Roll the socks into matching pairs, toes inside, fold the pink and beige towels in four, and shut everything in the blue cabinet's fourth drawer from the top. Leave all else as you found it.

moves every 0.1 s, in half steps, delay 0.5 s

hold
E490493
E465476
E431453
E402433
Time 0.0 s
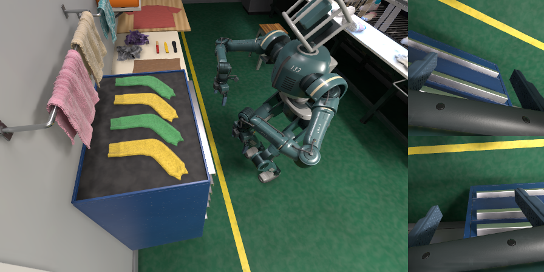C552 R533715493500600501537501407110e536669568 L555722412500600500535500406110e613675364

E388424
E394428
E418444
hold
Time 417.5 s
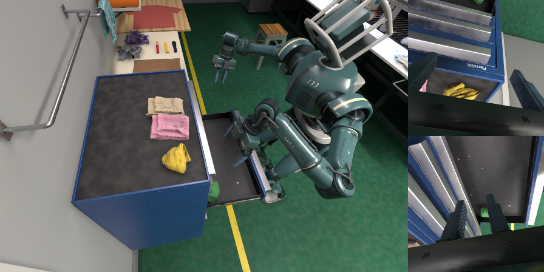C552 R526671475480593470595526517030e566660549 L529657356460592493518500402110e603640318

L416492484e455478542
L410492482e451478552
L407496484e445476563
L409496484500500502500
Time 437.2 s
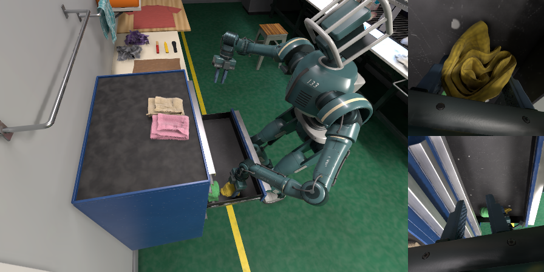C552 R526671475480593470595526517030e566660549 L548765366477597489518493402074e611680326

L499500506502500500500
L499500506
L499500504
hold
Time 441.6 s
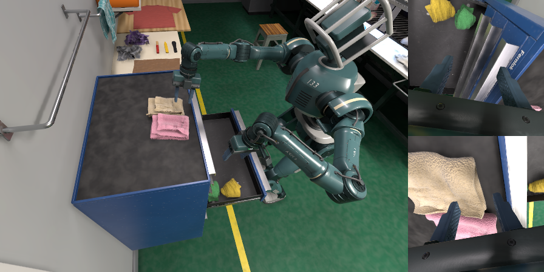C552 R482657419482597482597521513050e547626475 L533663353473596509406476474067e609638315

L500500500500500500497
hold
R500500500500500500504 L500500500500500500497
R493510503498498498500
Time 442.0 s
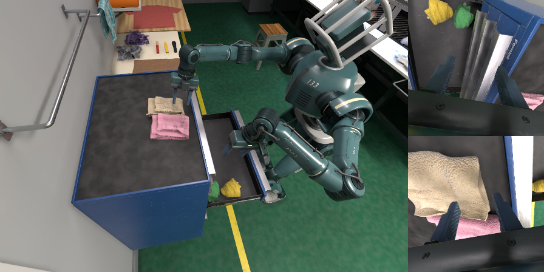C552 R481658418481597482597521512050e548626472 L532659353473596510405475483061e608637315

R483520503494496497500
R483526503493496497500
R490524500494496497500
R494522501
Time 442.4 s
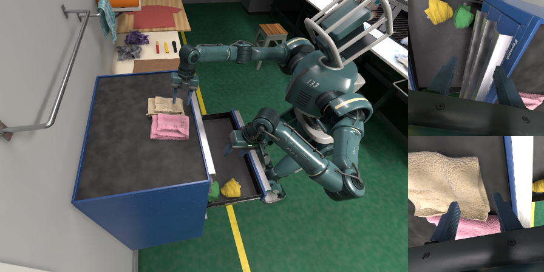C552 R481658418481597482597521512050e548626473 L532659353473596510405475482055e608637315

R498518498
R498518502
R500516502
R500510500
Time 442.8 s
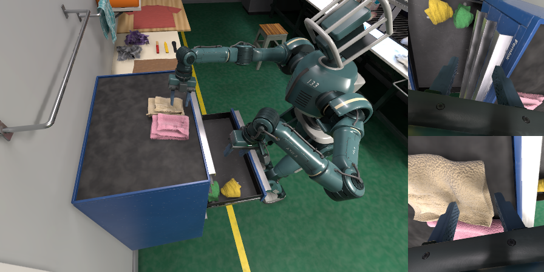C552 R478662419484596478597519514054e549626469 L532659353473596510405475482052e608637315

hold
hold
hold
hold
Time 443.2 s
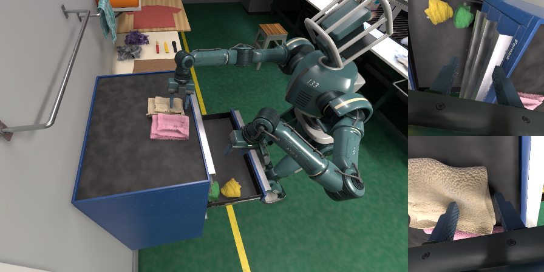C552 R477666419485596477597519515054e549629469 L532659353473596510405475482052e608637315

R500506500
R500508500
hold
hold
R500506500
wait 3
R500508500
hold
hold
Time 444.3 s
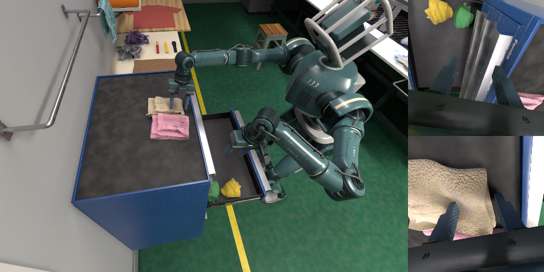C552 R477666419484596477597519514054e548629470 L533659353473596510405475482052e608637315

hold
R498506500500500500493
R496506499500500500488
R494506499
R494506499500500500490
R496506499500500502500
R496506499499500504492
R494506501499500504500
R494508501499500504496
R494508499499500506500
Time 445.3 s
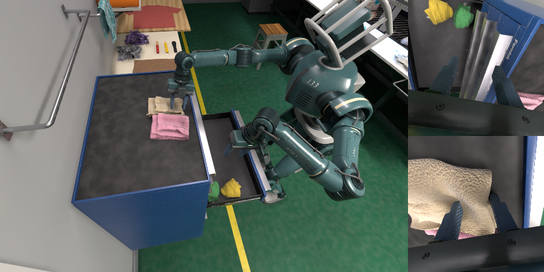C552 R476666419483596477597520514042e549629468 L532659353473596510405475482052e608637315

R494506501499502506492
R492506500500502508500
R492508500500500508492
R492506500498500510500
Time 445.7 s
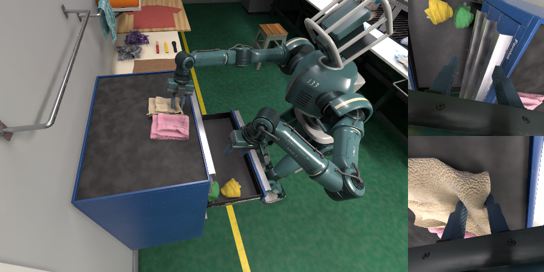C552 R475666419480595476596524514029e548630471 L533659353473596510405475482052e608637315

R492506500498500510491
R492506500498500512491
R492508500500500512492
hold
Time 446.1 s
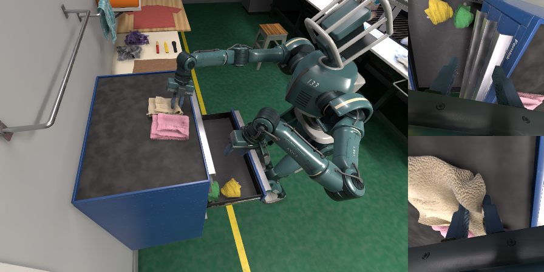C552 R474666418475594475595529514021e546632476 L533659353473596510405475482052e608637315

R498506500500500502500
R498506500
hold
hold
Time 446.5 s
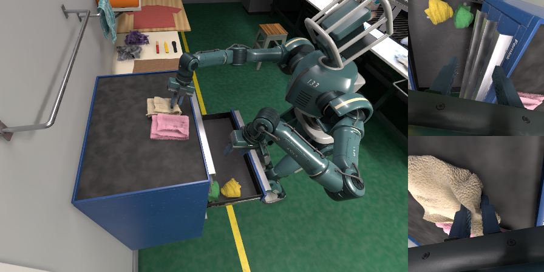C552 R473666418467591474592537513015e545635482 L533659353473596510405475482052e608637315

R498498502502502502500
R497488504503502505500
R499480506
R499476504501500504500
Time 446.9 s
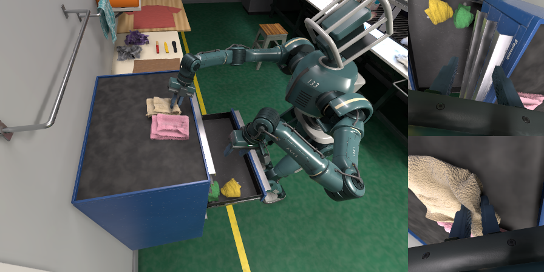C552 R472666418464589473591540513015e544636484 L533659353473596510405475482052e608637315

R500474502501500506500
R499472504
R501470504501500504500
R502468502
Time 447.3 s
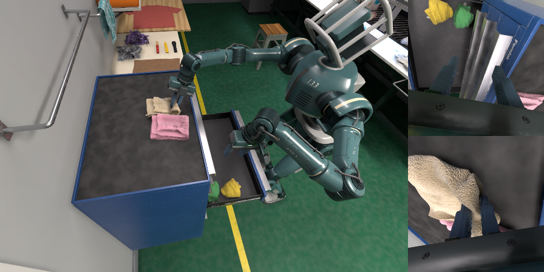C552 R472664418462589475590542513014e544636484 L532659353473596510405475482052e608637315

R503468505501502504500
R503468505
R503466505501500504500
R504468503
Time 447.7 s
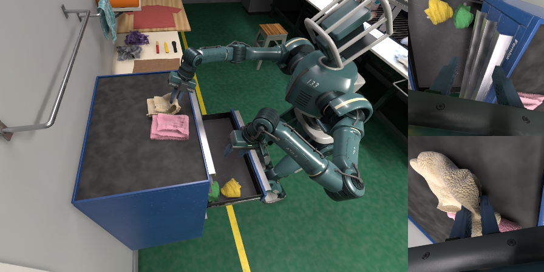C552 R472658419460588475589544513014e544633485 L532659353473596510405475482052e608637315

R502480502
R500492500
hold
hold
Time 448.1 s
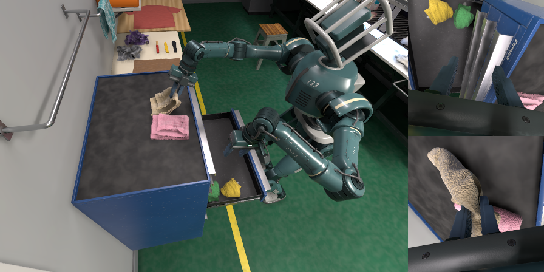C552 R473652420458587476588546512013e544630485 L532659353473596510405475482052e608637315

hold
R505482505
R512466511
R516458511
R518460510502500502500
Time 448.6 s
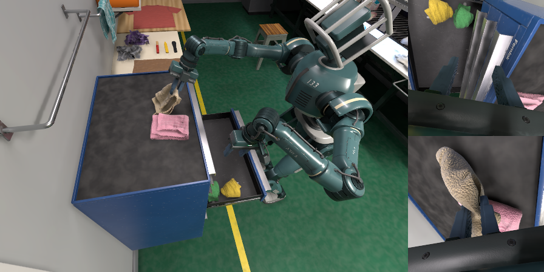C552 R473647421457587477587547513013e545628485 L532659353473596510405475482052e608637315

R520460512e501474516
R522462512502502500500
R524462511 L500500500
R526460511500502500500
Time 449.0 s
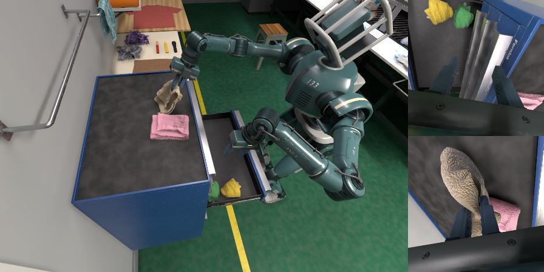C552 R475643422457587476587547513013e545626486 L532659353473596510405475482052e608637315

R530460514500502500500
R534462515500504500500
R538470515500504500500
R540482516500504500500
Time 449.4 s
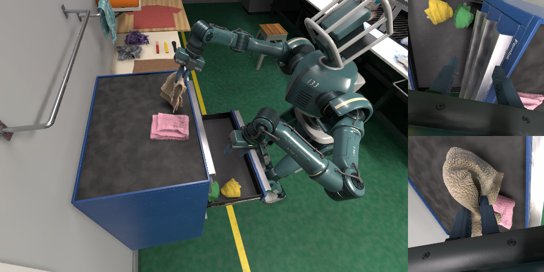C552 R480634425456587478587547513013e546621489 L532659353473596510405475482052e608637315

R545492521500510498500
R550500528499516494500
R557504533499520494500e505490546
R562506538499520494500e511476557
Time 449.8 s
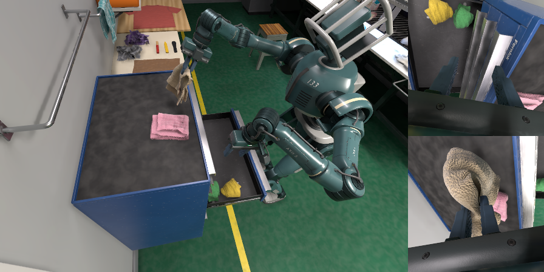C552 R487626428456587479588547510013e546618493 L532659353473596510405475482052e608637315

R563506541499520494500e515472558
R561508540500520492500e518470552
R552510539500520492500e519474547
R542510537500520492500e519478540
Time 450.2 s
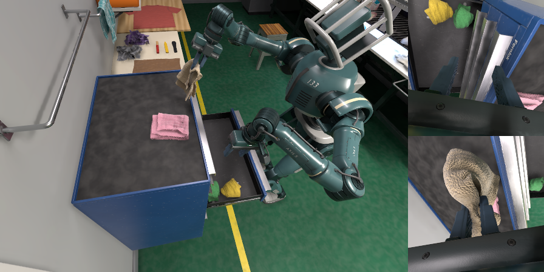C552 R497625433456588482589545503013e546618499 L532659353473596510405475482052e608637315

R530512532500522492500e518478532
R521516529499524494500e517480528
R515520525497524495500e512492523
R513526527497526495500e512496525
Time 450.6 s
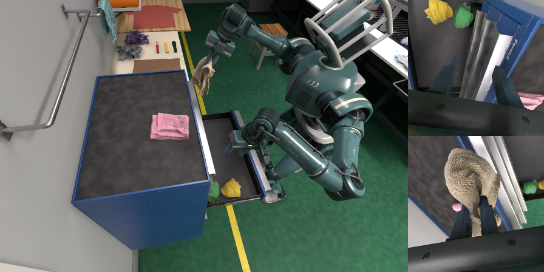C552 R509626441457590488590542491012e549613512 L532659353473596510405475482052e608637315

R512530525497528495500e512494523
R512534525497528495500e508500522
R512540525497526495500e504510521
R510542522497524495500
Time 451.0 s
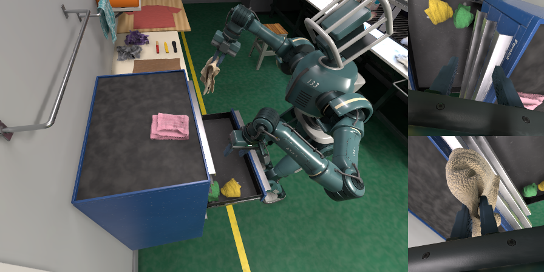C552 R516630449461592495589536474012e553608519 L532659353473596510405475482052e608637315

R506528513496516497500
hold
hold
hold
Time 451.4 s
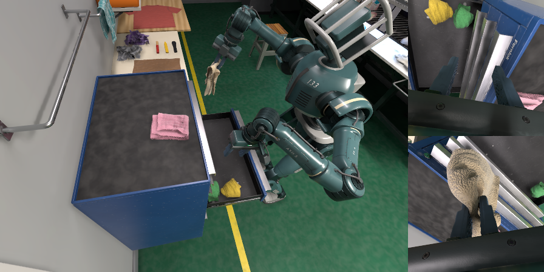C552 R519637455464593500583533455012e555608524 L532659353473596510405475482052e608637315

hold
R504520509498512498500
R506544520497524495500
R506554524497528495500
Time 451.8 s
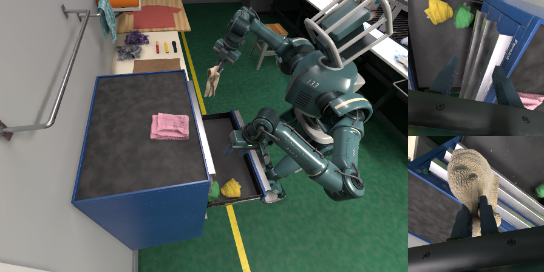C552 R520642457465594502579530447012e555610527 L532659353473596510405475482052e608637315

R506556524497528495500
R506556522497528495500
R506556522497526495500
R504556523497526495500e503518517
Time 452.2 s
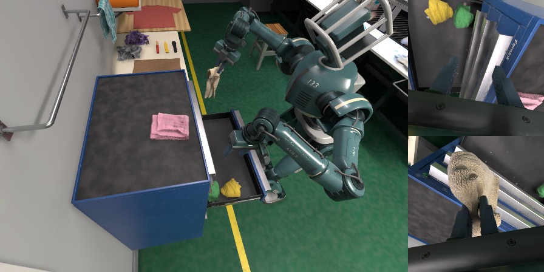C552 R521645458467594503576529442012e555611528 L532659353473596510405475482052e608637315

R502556523497526495500
R500554522497526495500
R500556522499526496500
R499560524498522498500
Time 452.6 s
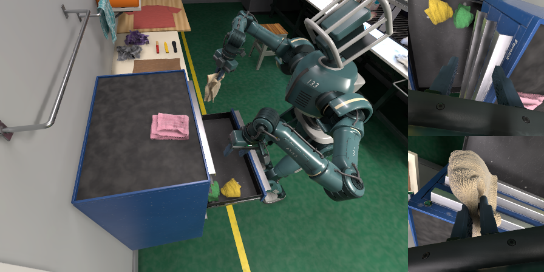C552 R522657463471595507564525427012e555616532 L532659353473596510405475482052e608637315

R499562524498520498500
R499566526499522496500
R497570526499522496500e504526513
R497570524498520498500e504522511
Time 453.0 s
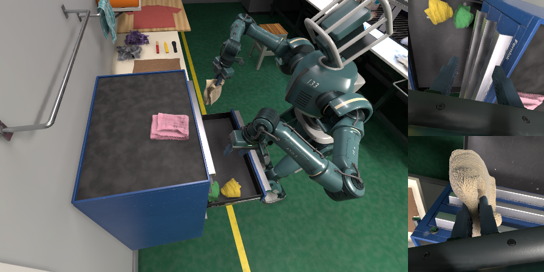C552 R522670468476597510549521416011e555621535 L532659353473596510405475482052e608637315

R498566522500520498500
R500562520498522498500
R499558518498520498490
R497548514500514498500
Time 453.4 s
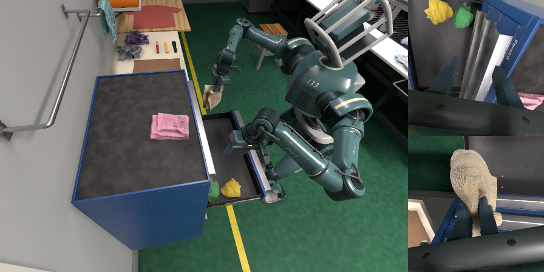C552 R522684474481597513536519409011e556628538 L532659353473596510405475482052e608637315

R500542510500508498500
R500540508
R498536508
R497534507
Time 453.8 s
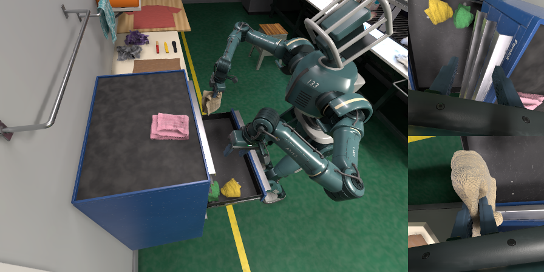C552 R522698479485598514522518404011e556633540 L532659353473596510405475482052e608637315

R499532506
R499528504
R500522502
R500512502
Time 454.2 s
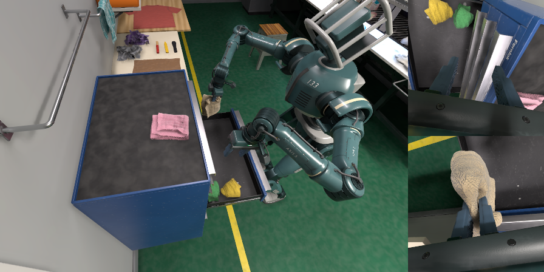C552 R522708481487598515518518403010e556638541 L532659353473596510405475482052e608637315

R500504500500502502500
hold
hold
hold
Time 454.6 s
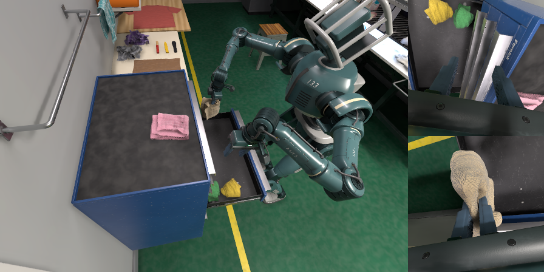C552 R521714482487598515518517403010e556641541 L532659353473596510405475482052e608637315

hold
hold
hold
hold
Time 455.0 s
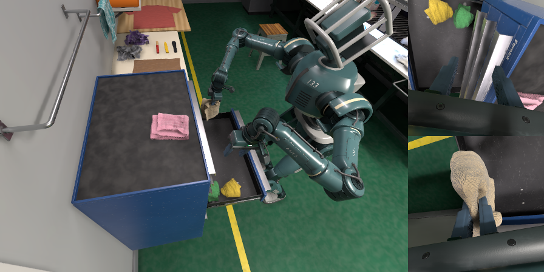C552 R521716482486598515517517403010e556642541 L532659353473596510405475482052e608637315

hold
hold
hold
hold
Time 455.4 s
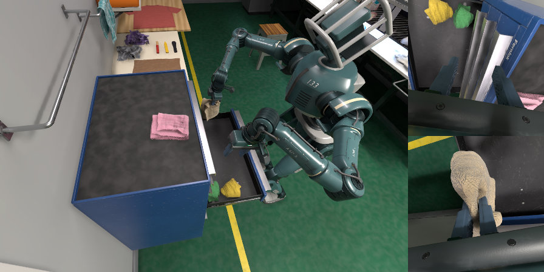C552 R521716482486598515517517403010e556642541 L532659353473596510405475482052e608637315

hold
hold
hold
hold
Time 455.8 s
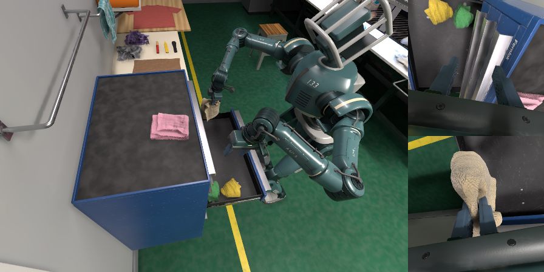C552 R521716482486598515517517403010e556642541 L532659353473596510405475482052e608637315

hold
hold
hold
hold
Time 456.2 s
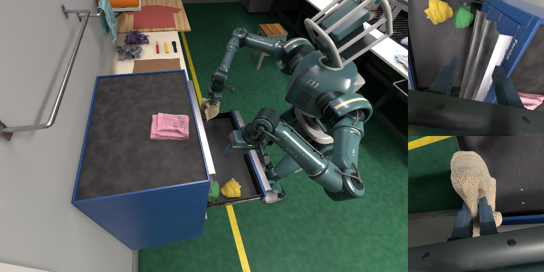C552 R521716482486598515517517403010e556642541 L532659353473596510405475482052e608637315

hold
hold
R502500488
R505502476
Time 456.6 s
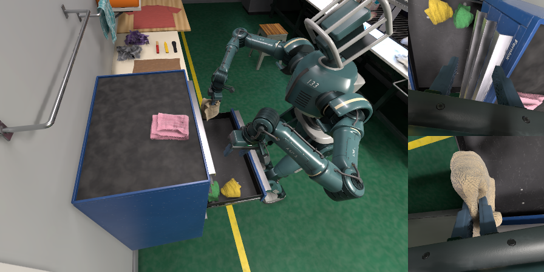C552 R521716482486598515517517403010e556642541 L532659353473596510405475482052e608637315

R505506473e485498475
R504510478
R503512484502500500500
R502518488504500499500
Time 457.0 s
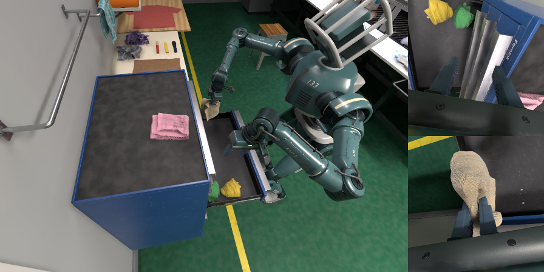C552 R521716482486598515517517403010e556642541 L532659353473596510405475482052e608637315

R502522490504502501500
R501526494506502501500
R502526492506500501500
R502524490508500502500
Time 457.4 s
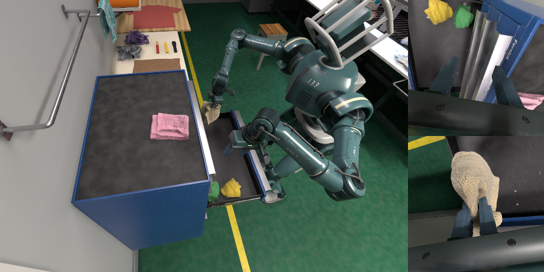C552 R522717476486598515517518403010e554642537 L532659353473596510405475482052e608636315

R503520486509502504500
R503520484510502502500
R503520482510500502500
R502518480510500502500
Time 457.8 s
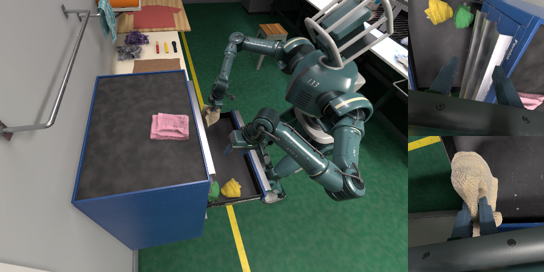C552 R523722474486597519518522404010e552644533 L532659353473596510405475482052e608636315

R504520478510500502500
R504522478510500502500
R504522478510500502500
R504520478510500502500
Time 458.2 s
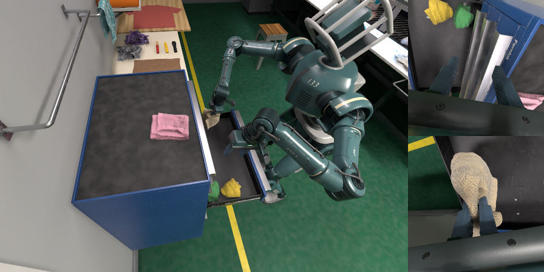C552 R523727471485596525517528405010e549647527 L532659353473596510405475482052e608636315

R504522478512500502500
R504524478510500502500e494512458
R504524478510500502500e495512454
R504522478510500502500
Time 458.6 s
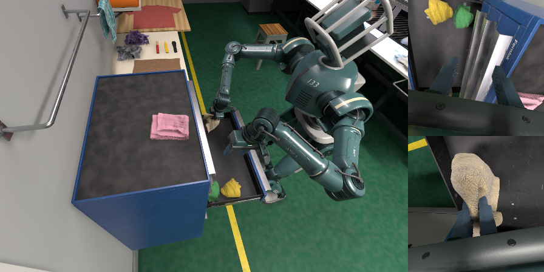C552 R524732467484593532517534408010e547650518 L532659353473596510405475482052e608636315

R504524478510500502500
R504524480510500502500
R502514488
hold
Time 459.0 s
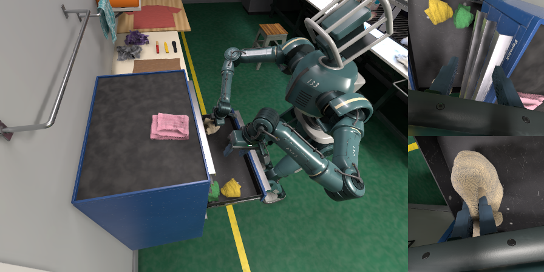C552 R525737462483591538516541410010e545654509 L532659353473596510405475482052e608637315

R500500500
hold
hold
R502504492504500501500
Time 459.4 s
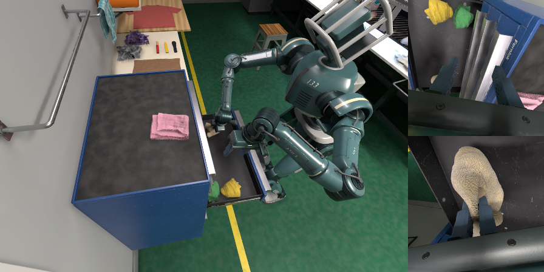C552 R526741458482588544516546413010e545658500 L532659353473596510405475482052e608637315

R503510482506500501500
R504512480508500502500
R504512480508500502500
R504514480506498501500
R504514480506498501500
